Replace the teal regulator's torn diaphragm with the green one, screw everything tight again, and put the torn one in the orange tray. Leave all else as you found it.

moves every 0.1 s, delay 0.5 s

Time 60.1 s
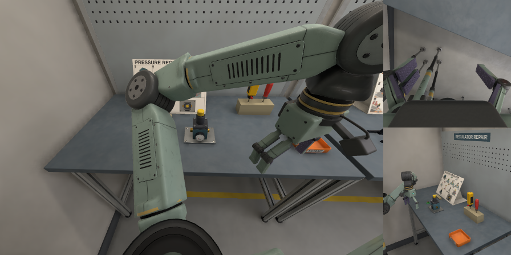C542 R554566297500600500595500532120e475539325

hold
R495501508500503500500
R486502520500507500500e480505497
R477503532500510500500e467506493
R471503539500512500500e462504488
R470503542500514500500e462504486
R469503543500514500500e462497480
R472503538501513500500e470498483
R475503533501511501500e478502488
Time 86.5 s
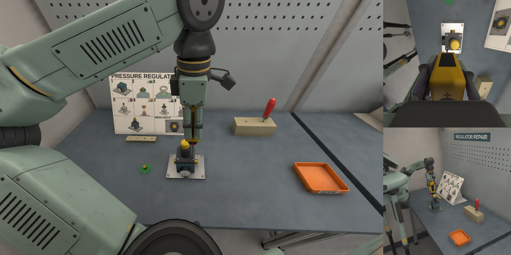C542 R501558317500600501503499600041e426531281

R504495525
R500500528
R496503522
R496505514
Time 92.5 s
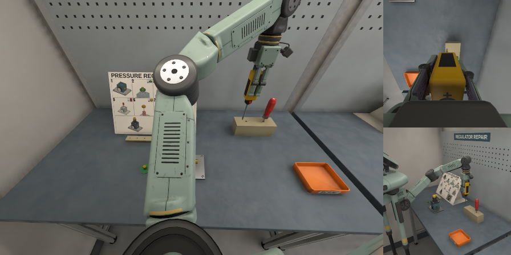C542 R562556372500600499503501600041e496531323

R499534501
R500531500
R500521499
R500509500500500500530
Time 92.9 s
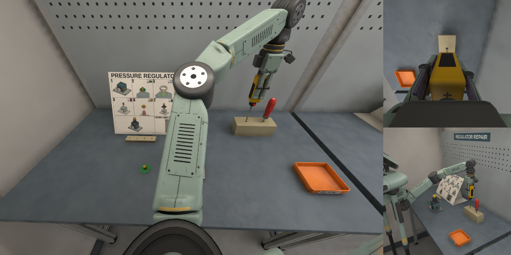C542 R568563376500600500503500600041e501535325

hold
R500500500
hold
hold
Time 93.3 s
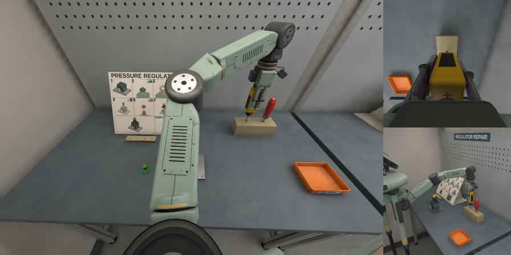C542 R568577376500600500503500600041e496541328

hold
hold
R484500501
R469500501
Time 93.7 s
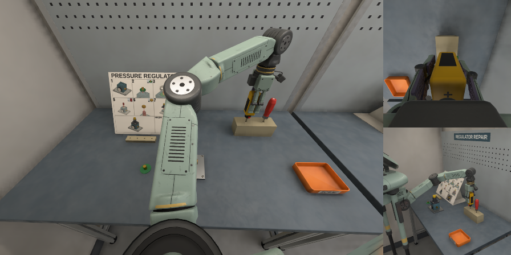C542 R568579376500600500503500600056e495542329

R457499499
R456499495500502500484
R457498487499510500500
R460496479499520500500
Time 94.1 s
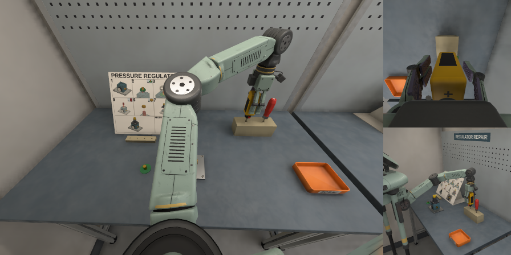C542 R568579376500600500503500600071e495542329

R463495471499527500500
R464495466499530501500
R464495464499531501500
R463494464499530500500
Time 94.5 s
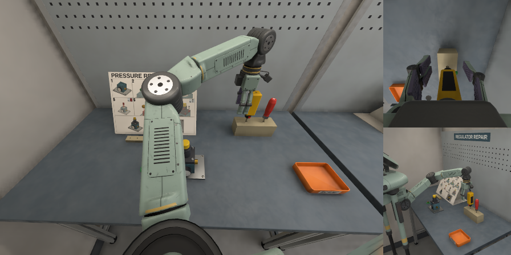C542 R553579376500600501504499600071e480541327

R462494464499531500500
R463494464499531501500e463504477
R463494463499531501500e464500472
R464494464499531501500e465497468
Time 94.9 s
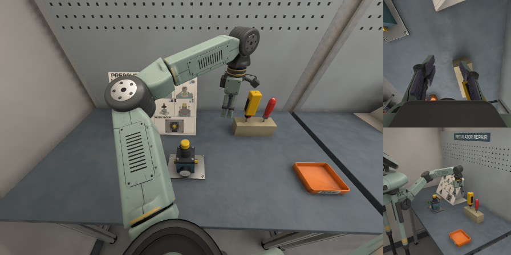C542 R537577365500600501538499593055e461542322

R463494464499531500500e466497465
R463494464499531500500e467495460
R464494464498530501500e470495458
R466496466498528501500e474499461
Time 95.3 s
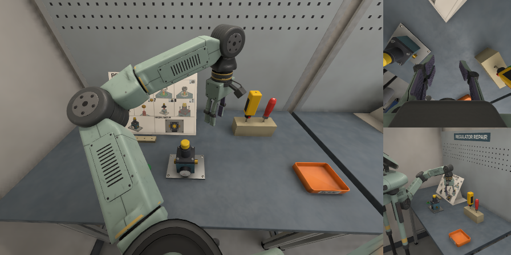C542 R521575350500600501574499568055e444544313

R475503475499521501500e480502469
R483510484499515500500e485502475
R493509493e494499487
Re498498495
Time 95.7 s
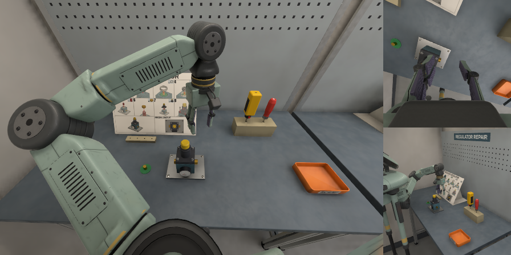C542 R506573335501600501595499530055e429543298

hold
R500500500
R500502500
R500513500
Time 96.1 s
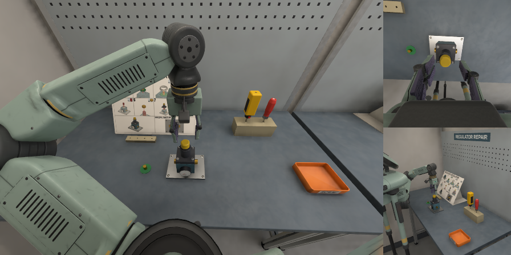C542 R495573324500600501600500499055e420544284

R500524501500501500500
R499530501
R500529500
R500520499
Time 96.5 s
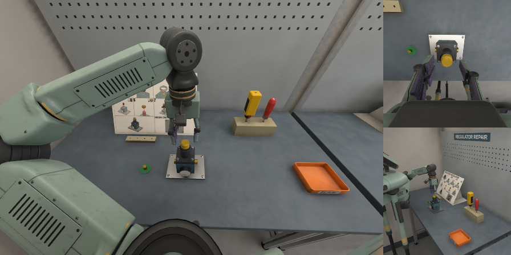C542 R495575323500600500600500498055e419543282

R500509500500500500468
R500503500
hold
R500501500
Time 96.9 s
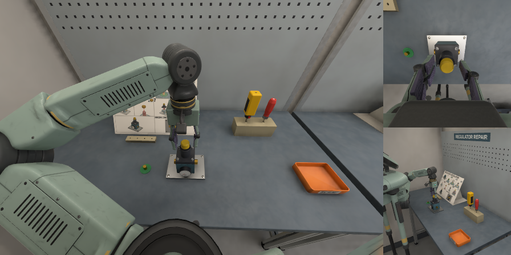C542 R495583324500600500600500497055e418548283

hold
hold
R500486500
R500472500e506483498
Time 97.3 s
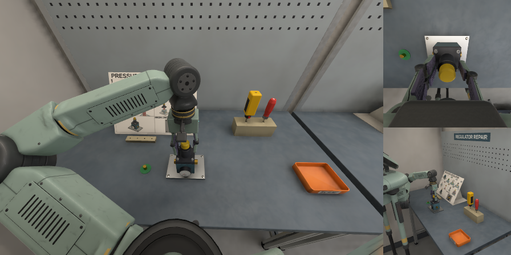C542 R495588323500600500600500497048e417551283

R500462500
R499462499
R494470496
R486481491
